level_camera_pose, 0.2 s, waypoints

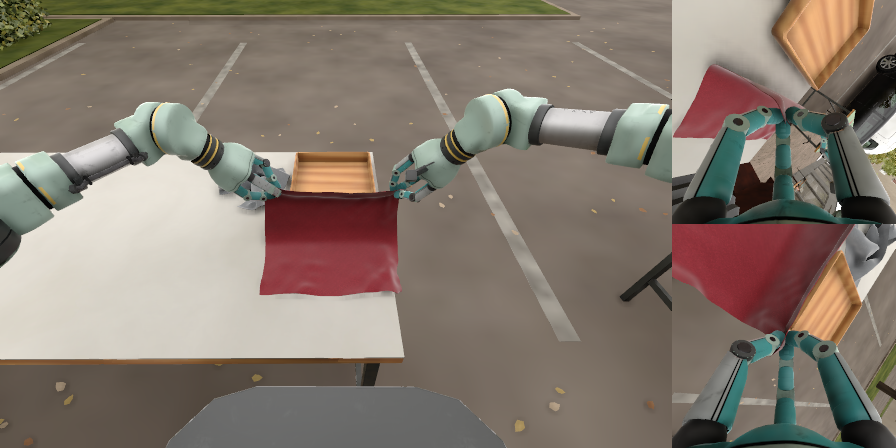R 137 431 532, -46 83 31, -11 -39 91, 0, tips 0 -7 148, 7 5 149, -4 6 148. L -133 433 531, 58 76 28, 11 -41 90, 0, tips 0 10 145, 7 -5 144, -4 -4 144. Base. Head 0 45. Camera 1397, 0 71 70, 100 0 0
R534608383454583531489461591000t500500500i500500500m500500500 L467608383558576528511459590000t500500500i500500500m500500500 B500500500 E500500

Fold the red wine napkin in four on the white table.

R534609384454583532487458590007t500515492i482488488m516487488 L467609384558576529512457589000t500492496i491506494m508506494
